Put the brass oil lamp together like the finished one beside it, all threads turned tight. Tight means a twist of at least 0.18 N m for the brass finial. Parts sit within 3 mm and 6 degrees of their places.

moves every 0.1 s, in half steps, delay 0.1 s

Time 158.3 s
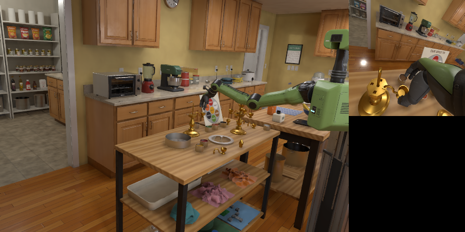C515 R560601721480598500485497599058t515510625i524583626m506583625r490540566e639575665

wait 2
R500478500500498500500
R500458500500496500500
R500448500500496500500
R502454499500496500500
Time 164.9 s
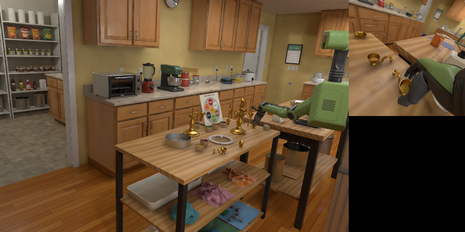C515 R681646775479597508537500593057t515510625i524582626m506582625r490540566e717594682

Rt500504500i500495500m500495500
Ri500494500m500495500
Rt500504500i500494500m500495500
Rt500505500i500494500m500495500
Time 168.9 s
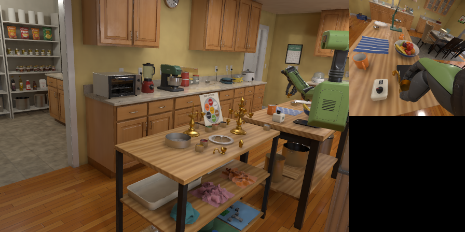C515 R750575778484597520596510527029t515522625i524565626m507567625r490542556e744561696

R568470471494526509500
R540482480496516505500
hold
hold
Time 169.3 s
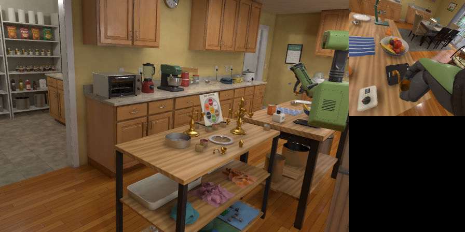C515 R762570773481596520598516512029t515522625i524565626m507567625r490542556e750555696

hold
hold
hold
B500500504
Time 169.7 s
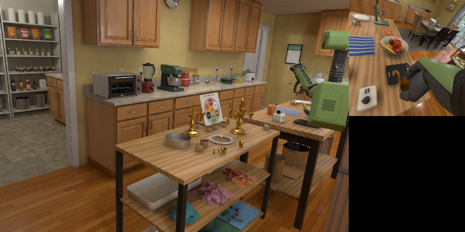C515 R761570773482596520598516512029t515522625i524565626m507567625r490542556e750555696

B500500512
B500500522
B500500532
R494498499 B500500541
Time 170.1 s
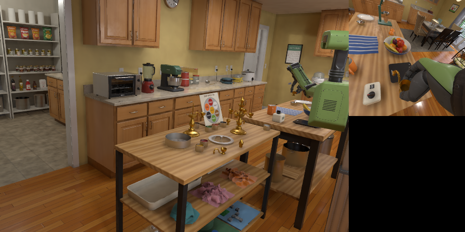C515 R753570775481596519597516516029t515522625i524565626m507567625r490542556e746555696

B500500549
B500500555
R497500500 B500500562
B500500568
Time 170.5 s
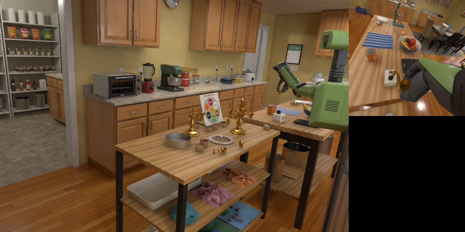C515 R723570778478596516594516530029t515522625i524565626m507567625r490542556e729556699

B500500574
B500500578
R498498497 B500500582
B500500585
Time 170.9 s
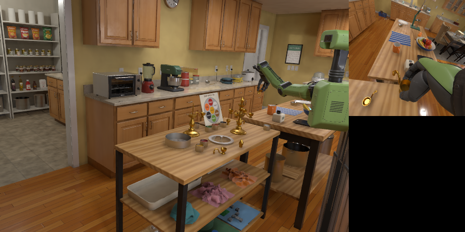C515 R678570774476596511586516549029t515522625i524565626m507567625r490542556e702556699

B499500587
B499500588
B500500587
B500500585
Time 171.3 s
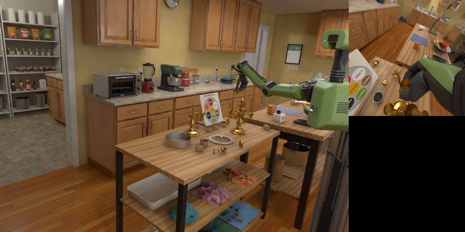C515 R629570758474596505571516569029t515522625i524565626m507567625r490542556e671556691

B500500582
B500500579
B500500575
B500500569
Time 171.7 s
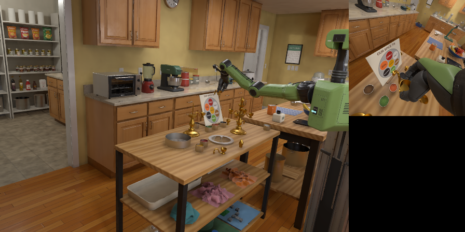C515 R587570732473596498553516583029t515522625i524565626m507567625r490542556e643556676

B500500563
R501498502 B500500556
R501498502t500515497i499493498m499493497r500501499 B500500549
B500500541
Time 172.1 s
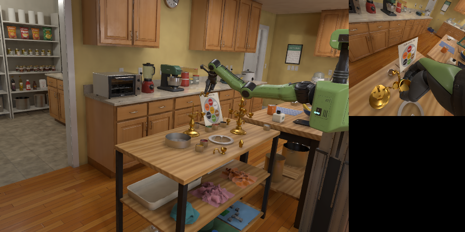C515 R561570707474596494538516591029t515522625i524565626m507567625r490542556e625556661

R502496503 B500500532
B500500523
R502498503 B500500513
R502498503
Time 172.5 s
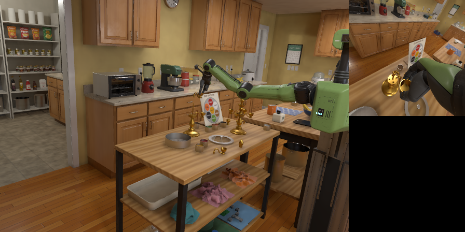C515 R549570693475596492530516594029t514522625i524565626m506567625r490543555e616556652

hold
hold
hold
R500500497
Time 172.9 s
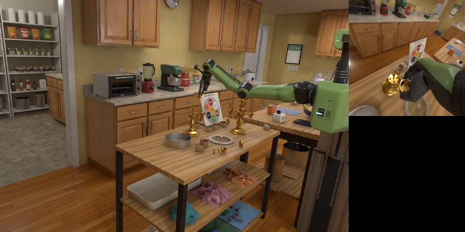C515 R549570693475596492529516594029t514522625i524565626m506567625r490543555e616555651

hold
hold
hold
R496522488510506500500
R489544476517512500500
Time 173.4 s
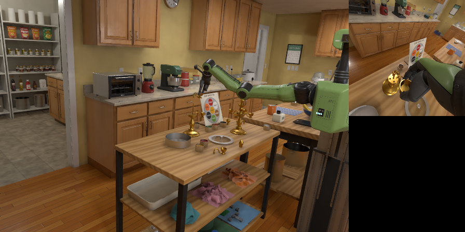C515 R549570693475596492530516594029t514522625i524565626m506567625r490543555e616555651

R486554461504516499500
R483548458488518501500
R487554470483522500500
R494564489487526500500
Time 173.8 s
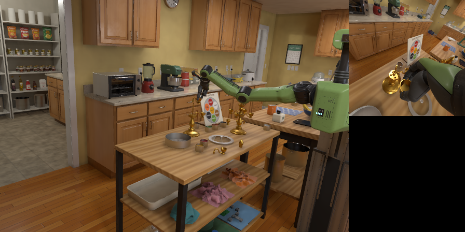C515 R547580687474597497539513591029t514522625i524565626m506567625r490543555e614561648

R503576510494528499500
R508580524503530500500
R514574529507526500500
R516556525510520500500
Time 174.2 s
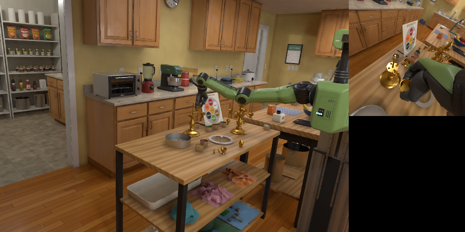C515 R546595688474596497556518581029t514522625i524565626m506567625r490543555e613564645

R512530516
R506510505503504500500
hold
hold
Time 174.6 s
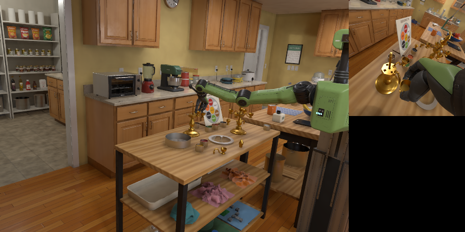C515 R549603692474596504563514576029t514522625i524565626m506567625r490543555e614566645

hold
R500498500
Rt502515497i499493498
hold
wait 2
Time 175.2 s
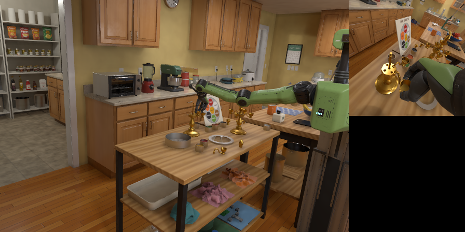C515 R549603692474596504563514576029t515522625i524565626m506567625r490543555e614566645

R501502514500496500500
R502504526503494500500
R502508526503494500500
R499512516
R499510506500498500500
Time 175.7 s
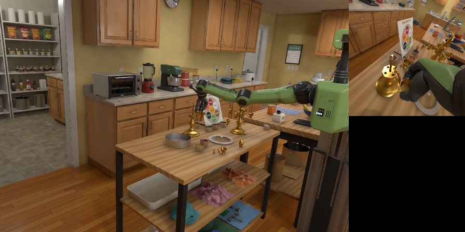C515 R549604696474596504561513578029t515522625i524565626m506567625r490543555e614566646

hold
hold
hold
hold
hold
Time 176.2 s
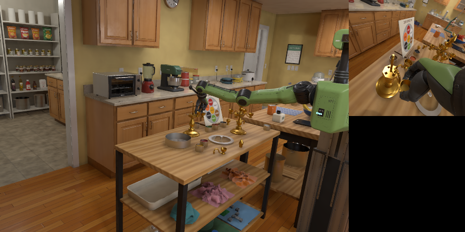C515 R549605696474596504560513579029t515522625i524565626m506567625r490543555e614566646

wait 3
R499502498
R498506497500502503500
R499508498
R499506498
R501504502
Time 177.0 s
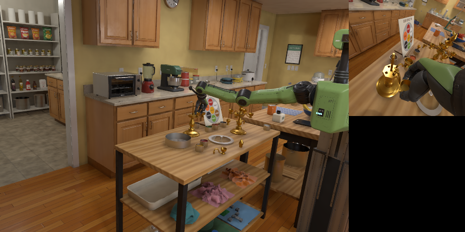C515 R548606696473596504561514578029t515522625i524565626m506567625r490543555e614566646

R502502503500500500500
R504500505
R502500503
R500506497504500499500
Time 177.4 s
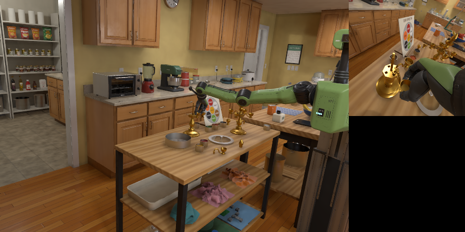C515 R548607697473596504561514578029t515522625i524565626m506567625r490543555e614566646

R500510493509498498500
hold
R499502498
hold
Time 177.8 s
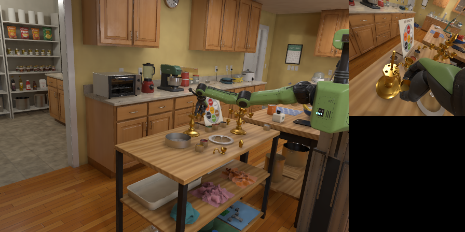C515 R548609696474596507560511579029t515522625i524565626m506567625r490543555e615568646

hold
hold
hold
hold
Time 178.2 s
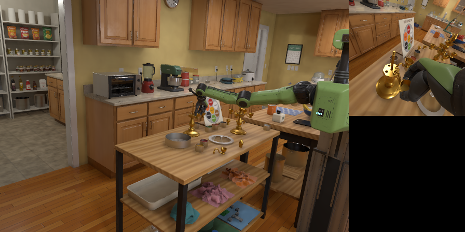C515 R548609696473596507560511579029t515522625i524565626m506567625r490543555e615568646

hold
R503496500
hold
R500498500
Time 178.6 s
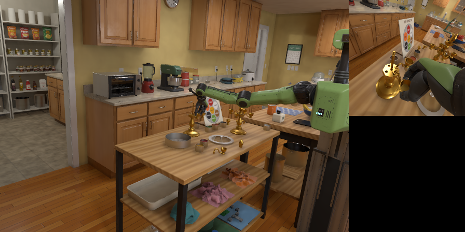C515 R548608696474596507560511579029t515522625i524565626m506567625r490543555e615568646

hold
hold
hold
hold
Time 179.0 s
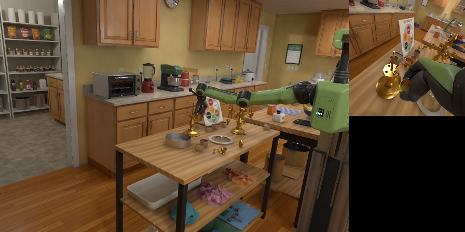C515 R548608696473596507560511579029t515522625i524565626m506567625r490543555e615568646

R500504497504500499500t500515497i499493498m500494499
R500510497509498498500
R500514497509498498500
R500510497507498500500
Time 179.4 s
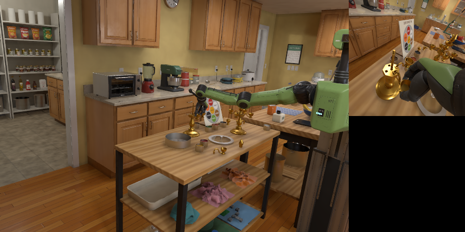C515 R548610696474596511560508580029t514522625i524565626m506567626r490543555e615570646

R499506498
hold
hold
hold
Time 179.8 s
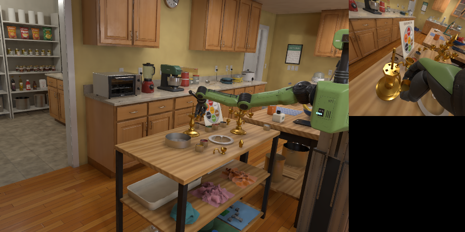C515 R548611696474596512559506580029t514523625i524565625m506567626r490543555e616572646

hold
Rt501507499i499496499m500496499
Rt501500500i500500501m500499500
Rt500499500i500502500m500502500
Rt500498500i500503500m500503500
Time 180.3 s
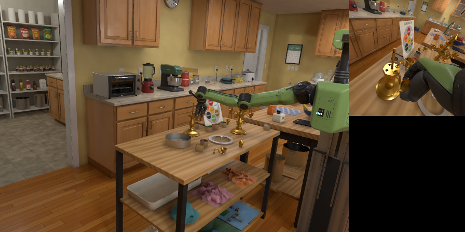C515 R548611696474596512559506580030t514522625i524565626m506568626r490543555e616572646

Rt500497500i500504500m500504500
Rt500493500i500510500m500508500r500499503
Rt500488499i500516499m500513499r500499505
Rt501491499i500513499r500499505
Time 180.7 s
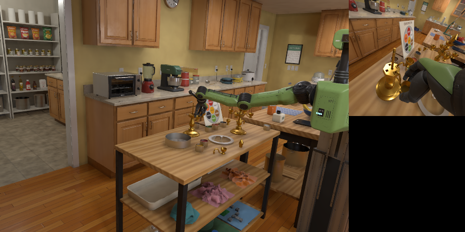C515 R548611696474596512559506580040t514517625i524571626m506573626r490543556e616572646

Rt501496500r500499505
Rm501502500r500499505
Rt500501500r500499504
Rr500499503
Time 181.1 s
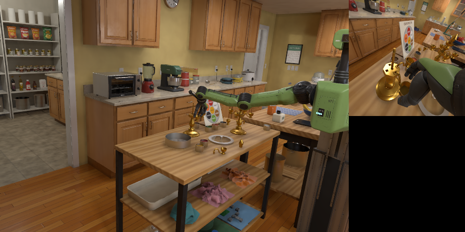C515 R548611696474596512559506580059t515509625i524584625m506584625r490541563e616572646

hold
hold
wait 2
R502492499
R502476499500498500500
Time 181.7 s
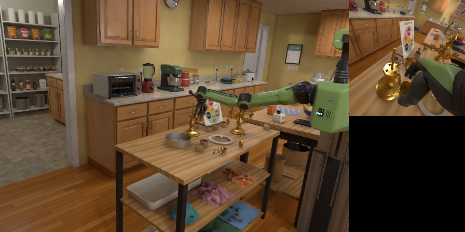C515 R548611696474596512559506580059t515510624i524584625m507584625r490540566e616572646

R500460500500496500500
R500448500500494500500
R502454499
hold
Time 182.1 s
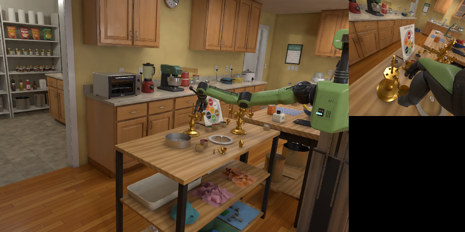C515 R548603696473596512557506582059t515510624i524584625m507584625r490540566e617570647

R500494500
hold
hold
hold
hold
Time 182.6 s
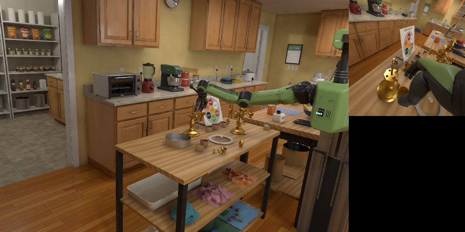C515 R548601696473596512557506582059t515510624i524584625m507584625r490540566e617569648

hold
R505474476504496495500
R508454451506490491500
R496474428506480491500
R477512417501470492500
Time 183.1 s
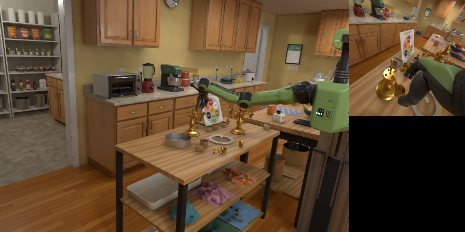C515 R549595690476596513553502585059t515510624i524584625m507584625r490540566e617570648

R464542412497464492500
R459552416496464495500
R460554417496464495500
R463554418496464498500
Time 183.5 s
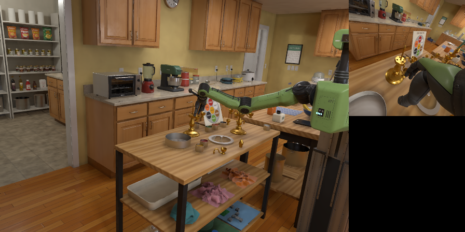C515 R542605670479598506527501596059t515510624i524584625m507584625r490540566e617579642

R466552415496464498500
R468550414497464500500
R472546413497462500500
R478544414498462501500
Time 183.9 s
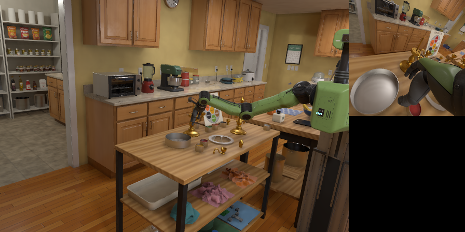C515 R536614655479598499505502600059t515510624i524584625m507584625r490540566e617585636

R485538414498464501500
R491534414498464501500
R498526414500464503500
R505520416502464503500
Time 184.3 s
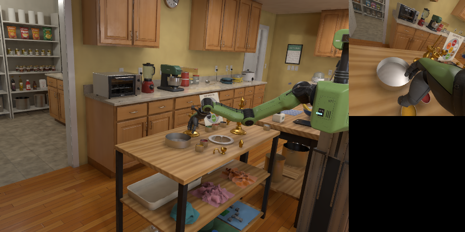C515 R534622637480598493479503598059t515510624i524584625m507584625r490540566e620593631

R514512422502466503500
R519504433502468503500
R513500458501480502500
R504500482
